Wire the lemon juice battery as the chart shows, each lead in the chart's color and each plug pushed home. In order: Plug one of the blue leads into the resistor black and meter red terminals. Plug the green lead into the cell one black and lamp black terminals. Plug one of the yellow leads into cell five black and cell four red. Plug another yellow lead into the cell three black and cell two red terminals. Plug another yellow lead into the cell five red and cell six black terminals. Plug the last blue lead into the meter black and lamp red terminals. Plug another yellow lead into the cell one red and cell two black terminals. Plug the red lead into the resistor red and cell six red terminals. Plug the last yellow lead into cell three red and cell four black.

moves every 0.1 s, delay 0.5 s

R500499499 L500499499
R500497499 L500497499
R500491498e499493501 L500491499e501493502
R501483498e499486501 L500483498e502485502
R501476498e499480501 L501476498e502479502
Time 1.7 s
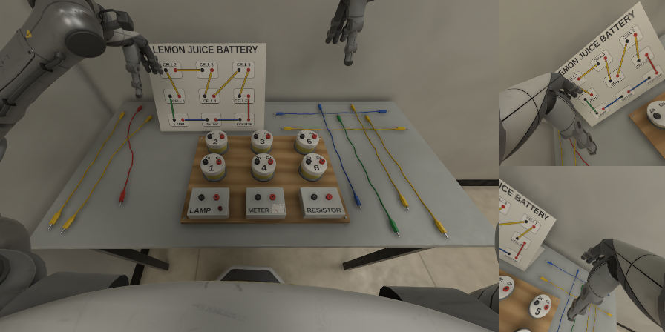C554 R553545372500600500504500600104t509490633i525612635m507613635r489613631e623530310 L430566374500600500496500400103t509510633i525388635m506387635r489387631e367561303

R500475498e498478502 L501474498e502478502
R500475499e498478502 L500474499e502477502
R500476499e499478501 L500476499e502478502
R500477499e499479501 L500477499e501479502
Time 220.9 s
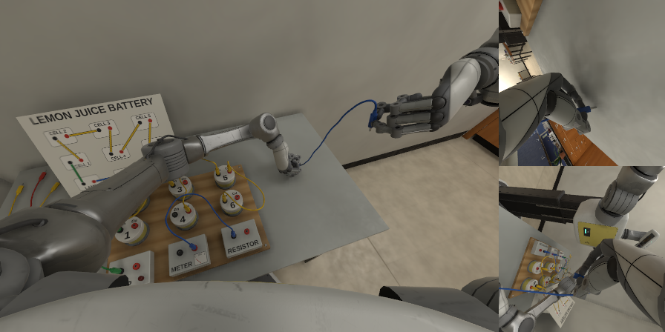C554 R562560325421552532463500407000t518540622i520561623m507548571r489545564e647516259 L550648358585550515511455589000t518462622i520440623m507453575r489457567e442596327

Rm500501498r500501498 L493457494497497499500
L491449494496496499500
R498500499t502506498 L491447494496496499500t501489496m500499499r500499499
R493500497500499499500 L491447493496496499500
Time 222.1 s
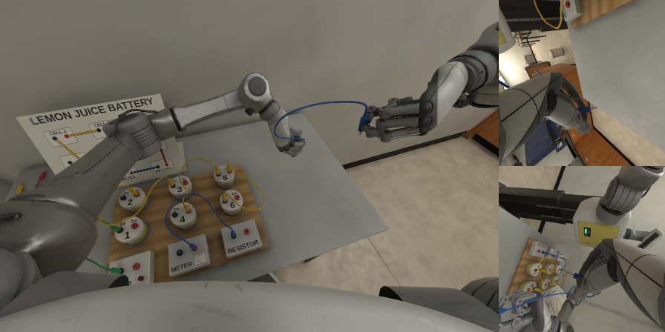C554 R555561322421553530465500406000t518540623i520561623m507549569r489546561e647516261 L541607353583551521498464593000t518462622i520440623m507452568r489454561e426581333

R464503484500496499500t502512495i502489494 L455498471496496499500t501488496i501512494
R464503484500497499500t502513495i502488494e485495529 L454498471496496499500t501488496
R463504484500497499500e483494531 L453498470496496499500t501488496
R463503483500496499500e480495533 L453498470496497499500t501488495
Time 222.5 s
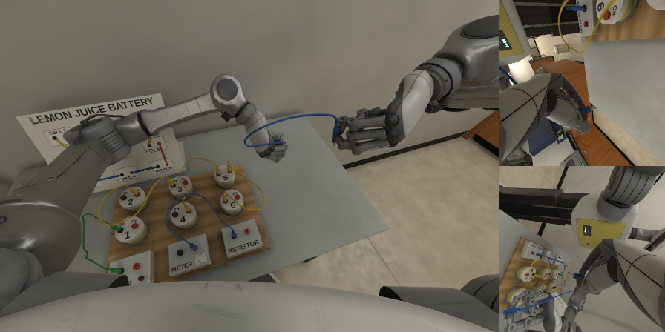C554 R540563315421556525470501405000t518540622i519561623m507549568r489546561e645514268 L524603342583551524492469595000t518462622i520440623m507452568r489454561e408581328

R463503484499496499500e478497535 L454498471496497500500t501488495
R464503485500496499500e476498535 L454498471496496500500t501488495
R464503484500496499500e474498535 L454498471496496499500t501488496
R464503484500497499500e471498534 L455497470495496499500t501488496
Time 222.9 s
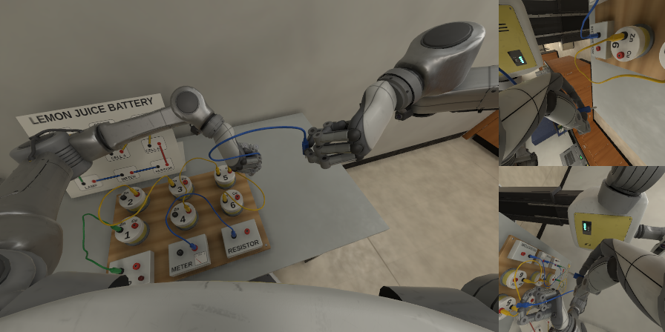C554 R525565309421557521475501403000t518541623i519561623m507549568r489546561e640513279 L505602330582551527484475596000t518462622i519440623m507452568r489454561e387582316

R464503483500497499500e468498534 L455497470495496499500t501488496
R465503484500496500500e466498532 L455498470496496499500t501488496
R465504484500496500500e463499531 L455498471497496499500t501488496
R465504485500497499500e462501530 L456498471496496499500t501488495
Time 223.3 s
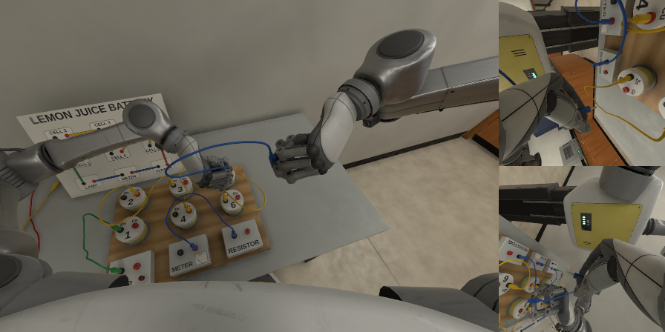C554 R509566302421559516481501402000t518541623i519561623m507549568r489546561e631511293 L486601318580552529478481596000t518462622i519440623m507452568r489454561e368578298

R467503486500497499500e462501527 L458498473496496499500t501488495e484450442
R475502489 L467498479497497500500t501488495e493450459
R484501491500498500500 L478499485498498500500t501488496e499453477
R490500494t502511495i502489494 L485499489499498500500t501488496e502460484
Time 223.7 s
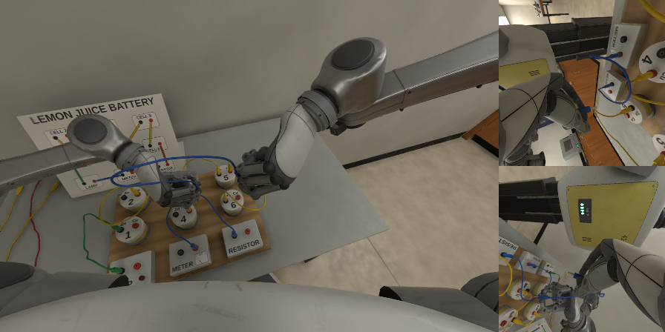C554 R494568296421560511487501401000t518541623i519561623m507549568r489546561e618509308 L466599306579553531472487595000t518462622i519440623m507452568r489454561e352569274

R490501495500499500500t502507497i501493497 L486499489t501488496e503466484
R488501494500499500500t502506497i501494497 L485499488499499500500t501488496e503479483
R484502492500498500500 L480498485498499499500t501488496e498506469
R476508489500497499500 L468497479497497499500t501488495e496537442
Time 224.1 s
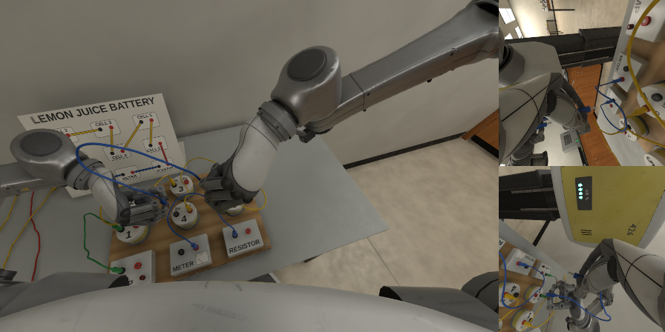C554 R481570291422562508490501400000t518541623i519561623m507549568r489546561e603509319 L451599296578554532467492594000t518462622i519440623m507452568r489454561e346548251

R471517487500496499500t502506498 L459496473497495500500t501488495
R472529487501496499500 L456497471497495500500t501488495e510551429
R477539489500496499500t502507497i501493497 L463498474496497500500t501488496e514550445
R481546492500495499500t502509497i502492496 L476499482497498500500t501488496e513539465
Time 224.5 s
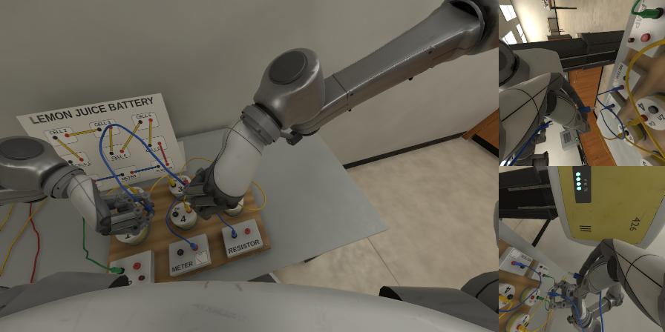C554 R475570288422562506493500400000t518540623i519561623m507549568r489546561e595509322 L443598292577554533465494593000t518462622i519440623m507452568r489454561e346533243

R481549493500495498500t502510496i502491495 L487499491498499500500t501488496e508523482
R480550492500495498500t502511496i502490495 L495500496t501488496e504513494
R479548491500495498500t502512495i502488494 Lt501488495
R480548490500495498500t502513494 Lt501488495
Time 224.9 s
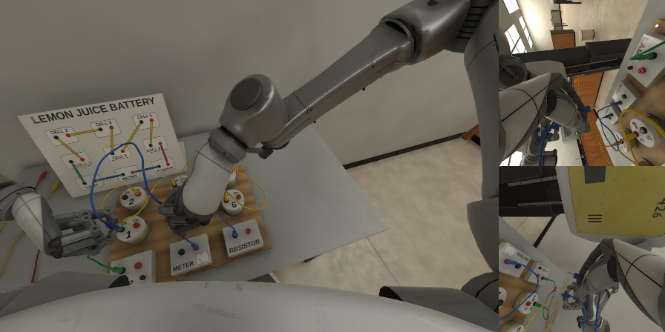C554 R464581284423564502499501400000t518540623i519561623m507549568r489546561e580513330 L427597282576555536459498591000t518462622i519440623m507452568r489454561e348551215

R482545491500496498500i502488493 Lt501488495
R487541494501497499500 Lt501488496
R494536496t501513495i501488494 Lt501488496
R499531498t501513495i502488494 Lt501488496
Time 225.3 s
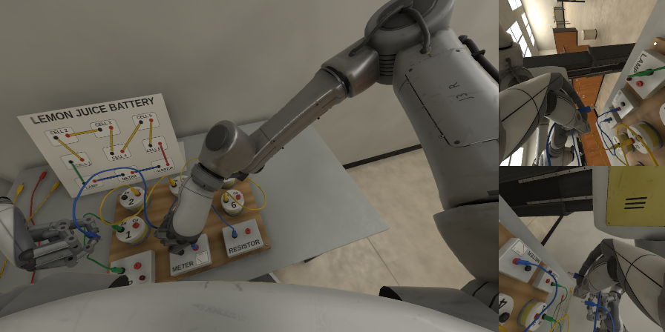C554 R454602280425565495506500400000t518541623i520561623m507549568r489546561e563529336 L421597278575555536457500590000t518462622i519440623m507452568r489454561e352563204

R501525499500500500500t501513495 Lt501488496
R501517499t501512495i502489495 Lt501488496
R501510499t501508497i501492497 Lt501488495
Rt500506498i500494498 Lt501488495
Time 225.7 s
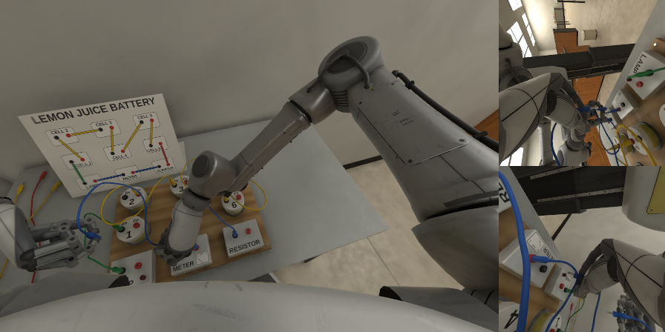C554 R447621277426567491512500401000t518541622i520561623m507549568r489546561e550545337 L421597278575555535458500591000t518462622i519440623m507452568r489454561e352563204

Rt501507497i501494497 Lt501488495
Rt501507497 Lt501488496
Rt501507497 Lt501488496
Lt501488496
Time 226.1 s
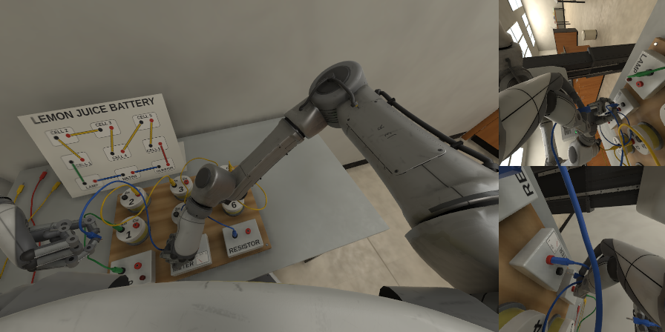C554 R447631277426567490513500401000t518541623i519561624m507549568r489546561e548554336 L421597278575555535458500591000t518462622i519440623m507452568r489454561e352563204

Lt501488496
R503499500 L503499499t501488496
Lt501488495
Lt501488495
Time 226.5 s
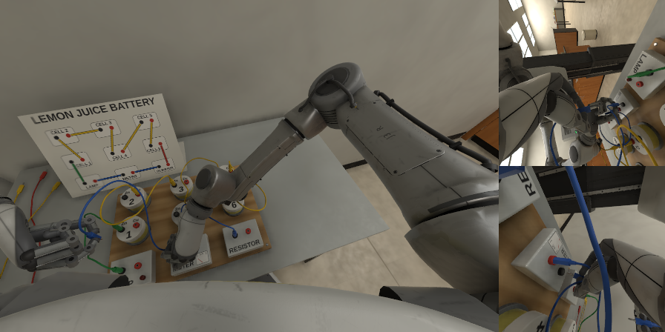C554 R447632277426567491512500401000t518541623i519561624m507549568r489546561e548555336 L421597278575555535458500591000t518462622i519440623m507452568r489454561e352563204

Lt501488495
Lt501488496
Lt501488496
Lt501488496
R501501499 Lt501488496
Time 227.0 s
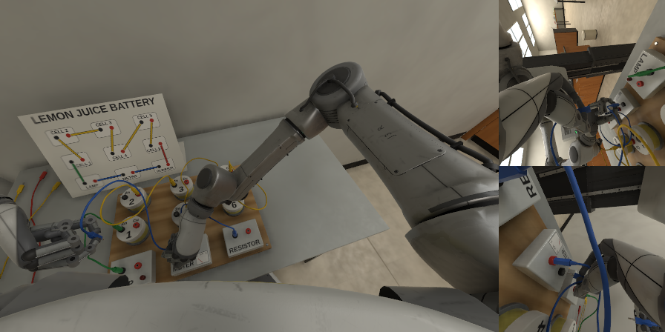C554 R448632277426567491512500401000t518541623i519561624m507549568r489546561e549555336 L421597278575555535458500591000t518462622i519440623m507452568r489454561e352563204

R501503500 Lt501488496
R502504500 Lt501488495
R503504500 Lt501488495
R503504500 Lt501488495
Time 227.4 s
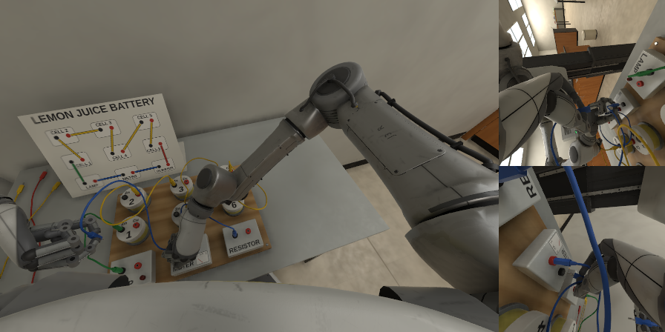C554 R448632277426567491512500401000t518541623i519561624m507549568r489546561e549555336 L421597278575555535458500591000t518462622i519440623m507452568r489454561e352563204

R502504499 Lt501488496
R503502499 Lt501488496
R504500500t501508497i501493497 Lt501488496
R506500500t501509497i501492497 Lt501488496
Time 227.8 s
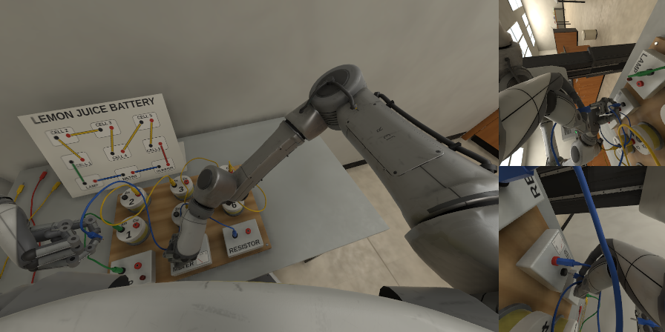C554 R448633277426567491512500401000t518541623i519561624m507549568r489546561e549556336 L421597278575555535458500591000t518462622i519440623m507452568r489454561e352563204

R509500500i501491496 Lt501488496
R508502500t501508497i501493497 Lt501488496
R505504499t501509496i502491496 Lt501488495
R502504499t501511496i502490495 Lt501488495
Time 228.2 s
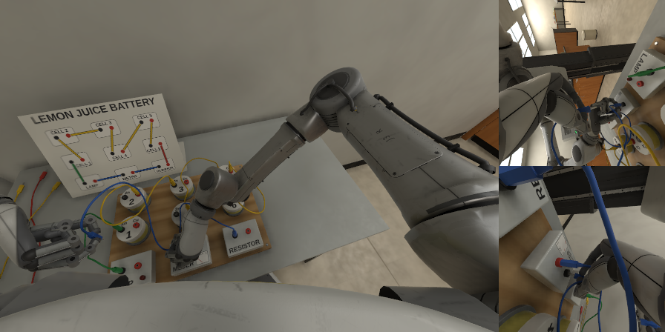C554 R449635278426567491512500401000t518540623i519561624m507549568r489546561e549557336 L421597278575555535458500591000t518462622i519440623m507452568r489454561e352563204

R501505499t501512495i502489494 Lt501488495
R500504499t501513495i502487493 Lt501488496
Rt502515494i503486492
R501501499t502515494
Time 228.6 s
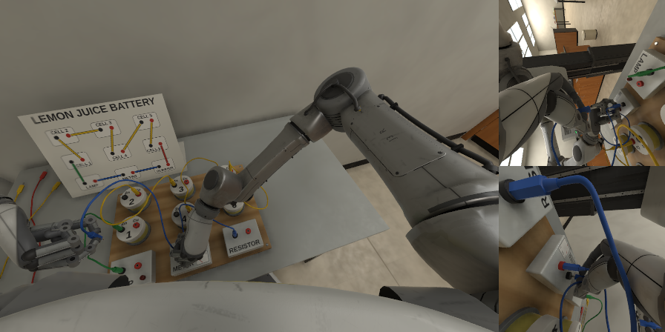C554 R451635278426567491512500401000t518540623i519561624m507549568r489546561e552557336 L421597278575555535458500591000t518462622i519440623m507452568r489454561e352563204

Rt502515494 Lt501488496
Rt501515494 Lt501488496
Rt502515494 Lt501488496
Rt502515494 Lt501488495
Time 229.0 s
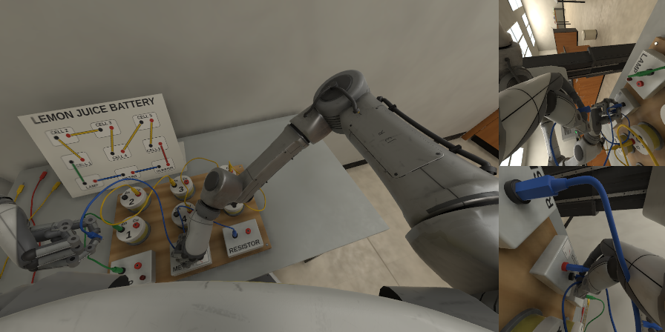C554 R451637278426567491512500401000t518540623i519561624m507549568r489546561e552559336 L421597278575555535458500591000t518462622i519440623m507452568r489454561e352563204

Rt502515494 Lt501488495
Rt502515494 Lt501488495
Rt502515494 Lt501488496
Rt502515494
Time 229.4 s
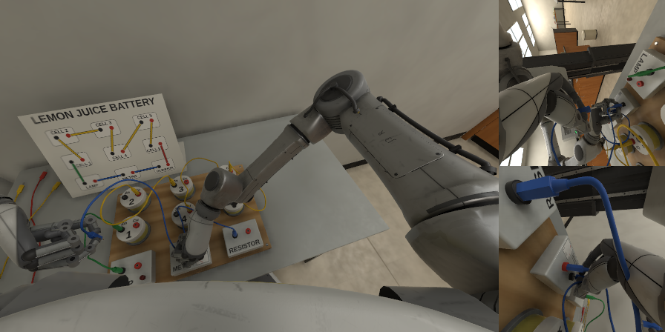C554 R451637278426567491512500401000t518540623i520561625m507549568r489546561e552559336 L421597278575555535458500591000t518462622i519440623m507452568r489454561e352563204

Rt501513495i501487493m500500501
R501499498t500506497i500494496m500499505r500498504
Rt500498499i500502499m500501508r500499506
Rt499495499i499505499m500499510r500497508
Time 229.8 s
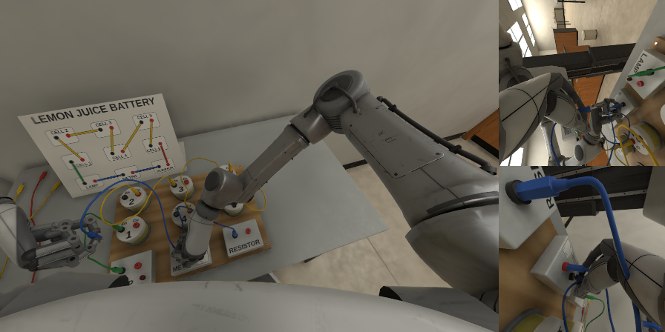C554 R451637278426567491512500401000t518540623i520561625m507549568r489546561e552559336 L421597278575555535458500591000t518462622i519440623m507452568r489454561e352563204

R501496499t499494500i499506500m499499509r500499507
R501491499500500500500t499495500i499504500m500498507
R499487499i500501500m500499507
R497484499t500498500m500500505
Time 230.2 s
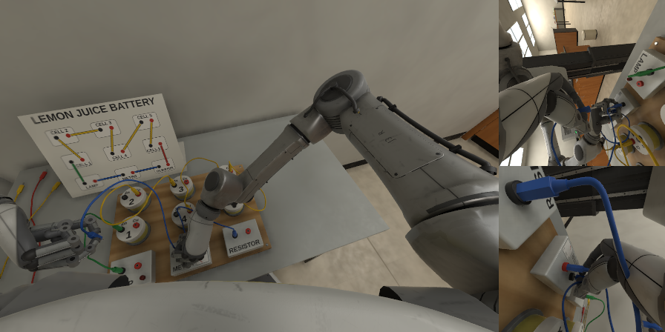C554 R451637278426567491512500401000t518540623i519561624m507548570r489545563e552559336 L421597278575555535458500591000t518462622i519440623m507452568r489454561e352563204

R497487498t500501500m500500501
R497493497t500504499i500496499m500500497r500500499
R498497498t500501500i500499500m500500498r500500501
Rt500501500i500499500m500500499 L502499499
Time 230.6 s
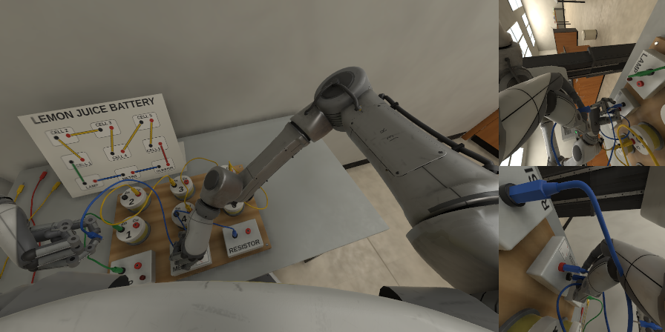C554 R451634278426567491512500401007t517534622i518567624m507547579r489544571e552557336 L421597278575555535458500591000t518462622i519440623m507452568r489454561e352563204

Rt500504499i500496499m500500499r500500499
Rt500501500i500499500m499500500r500499500
Rt500503500i500496500
Rt500503501i500496501m500500501r500500501
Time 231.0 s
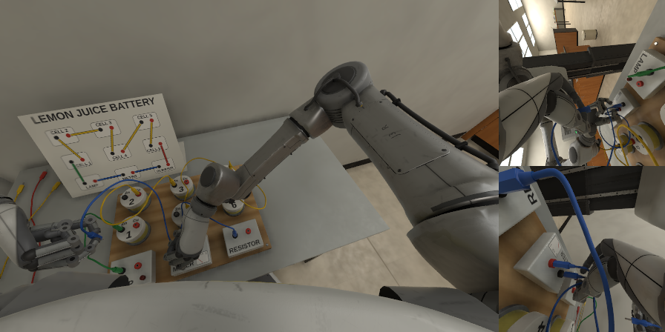C554 R449631277426566490513499401005t517535622i518565623m507547580r489544571e551555336 L421597278575555535458500591000t518462622i519440623m507452568r489454561e352563204

Rt501504500
Rt501505500i501495500
Rt501505500i501494499m500501500
Rt500501500i500498499
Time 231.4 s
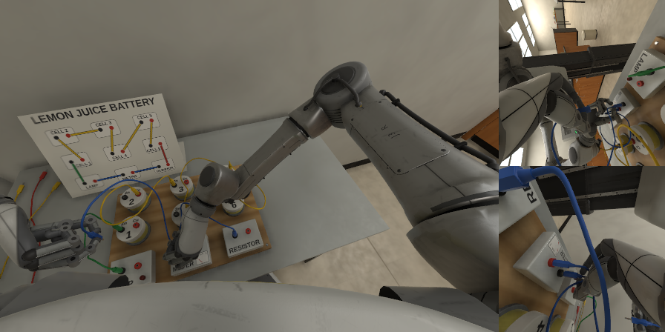C554 R449630277426566490513499401002t518537622i519564623m507547580r489543571e551555336 L421597278575555535458500591000t518462622i519440623m507452568r489454561e352563204

Rt501505498i501494497m500500499r500500499
Rt501509496i502490495m500500496r500500497
Rt501511496i502488494
Rt501511496m500500496r500500497
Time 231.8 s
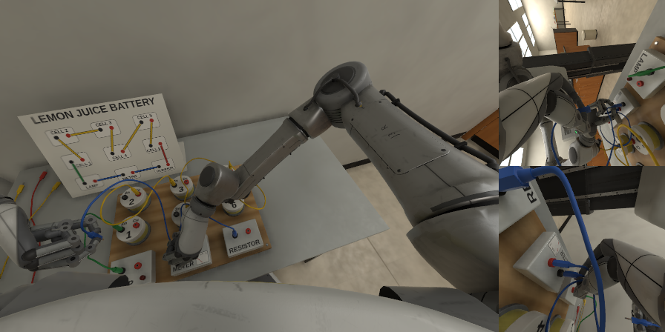C554 R449630277426566490513499401000t518541623i519559625m507547580r489543572e551555336 L421597278575555535458500591000t518462622i519440623m507452568r489454561e352563204

R502501499t501511496m500500497r500500497
R502504499t501511496m500500497r500500497
R502506499t501511497m500500497r500500497
R501507499
R501508499t501510496m500500497r500501497
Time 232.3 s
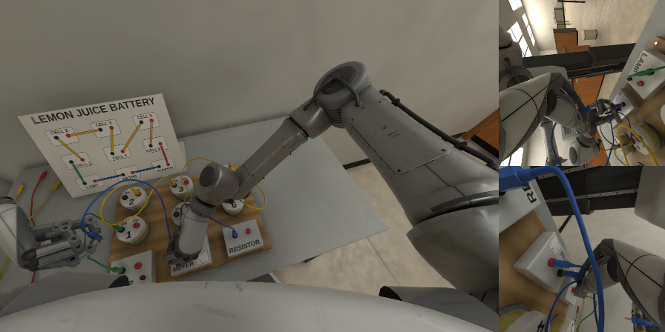C554 R449630277426566490513499401000t518541622i519558624m507547577r489544569e551555336 L421597278575555535458500591000t518462622i519440623m507452568r489454561e352563204

R501510500
R501512500t501510497m500500497r500501497
R501513500
Rt501511497m500501498r500501498
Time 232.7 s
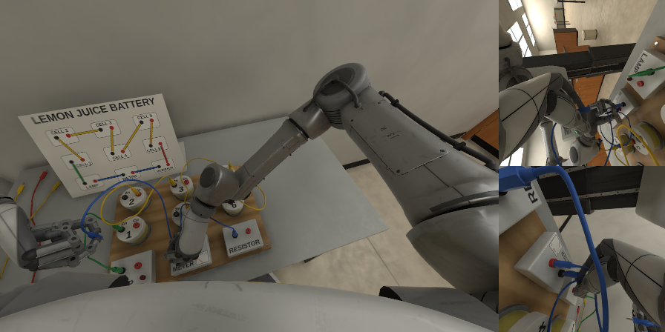C554 R449631278426566490512499401000t518542622i519557623m507547573r489544566e551556336 L421597278575555535458500591000t518462622i519440623m507452568r489454561e352563204

R503509500
hold
hold
hold
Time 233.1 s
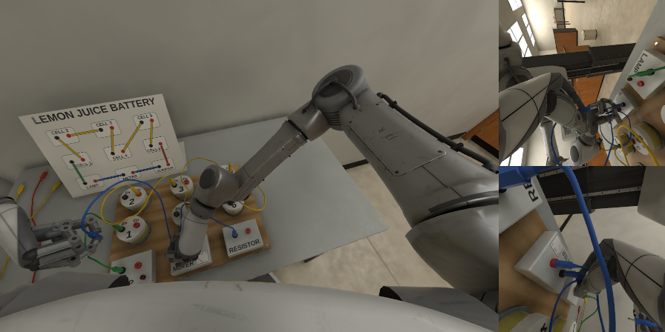C554 R448633278426567491512499401000t518541621i520556623m507547570r489545562e550557337 L421598278575555535458500591000t518462622i519440623m507452568r489454561e352563205

R503508500t501511497i502492497r500501500
R503507500t500505498i500497498m500500502r500500502
R504505500t499497500i499507500m500499508r500498506
R504502500t498491500i498512501r500499508 L501500499
R505499500t498491501i498512501r500499506 L502504497500501500500
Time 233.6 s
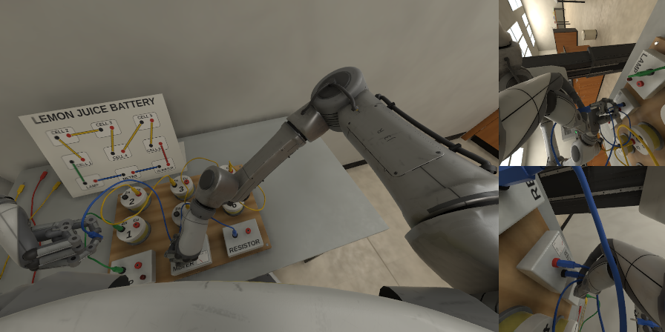C554 R448633278426567491512499401000t518541622i520556622m507548568r489546560e550557336 L421598278575555535458500591000t518462622i519440623m507452568r489454561e352563205

R505492500t499493501i499508501m499500503r500499505 L503511494500502500500
R509486500t500498500i500503500m499500503 L505523489500504501500
R513480500m500500504 L506533485500507501500
R514473503i500499500r500500501 L506538485500508501500
R511467505t500501500m500500502 L506539486500507501500
R501461508500499499500 L504535490500504501500
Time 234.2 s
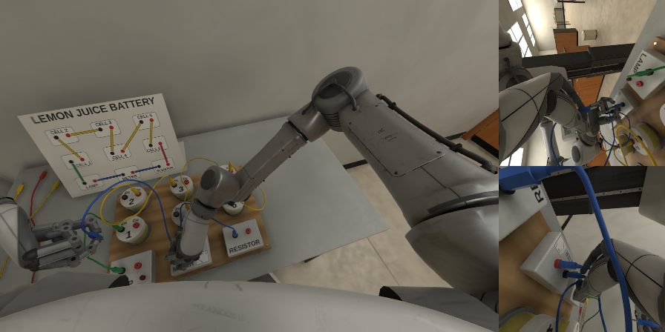C554 R449633277426567490512499401008t517533622i518567623m507547576r489544568e551557336 L422598277576555535458500591000t518462622i519440623m507452568r489454561e352564204

R490456511500498500500 L503530494500502501500
R484454512500498500500 L501526497
R484456511500498500500e490463495 L500523498
R488466508 L500517498
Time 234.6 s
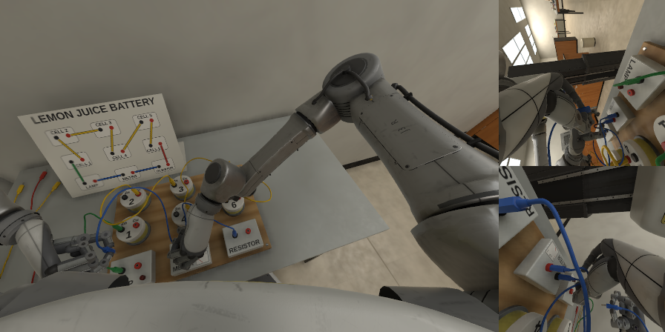C554 R454626279426567491512500401011t516531622i518571624m507547580r489543571e555550337 L424611272578556528466500594000t518462622i519440623m507452568r489454561e352568205

R493479505 L501510498
R497490502 L502504499t501488495
Lt501488495
R501499499 Lt501488495
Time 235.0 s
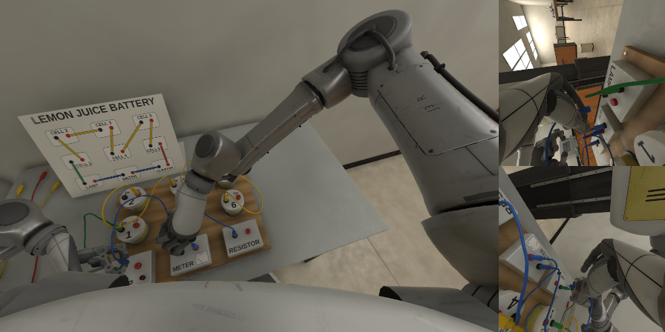C554 R451608283427567489514500401011t517532622i518570624m507547580r489543571e555534337 L425625270579556525470500595000t518462622i519440623m507452568r489454561e354574206

L500499499t501488496
Lt501488496
Lt501488496
Lt501488496
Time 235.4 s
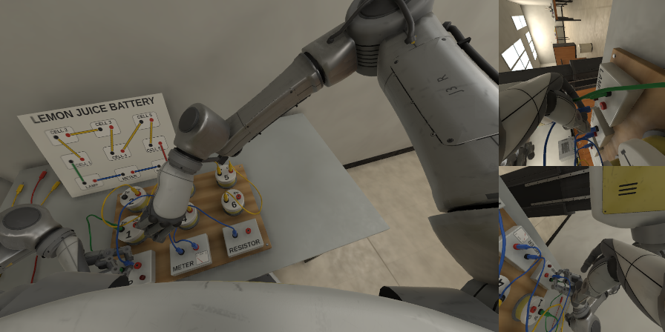C554 R447597286427568489515500401011t517532622i518570624m507547580r489543571e553525335 L425630269579556525470500595000t518462622i519440623m507452568r489454561e354576206

R501500499 Lt501488496
Lt501488495
R501500498 Lt501488495
Lt501488495
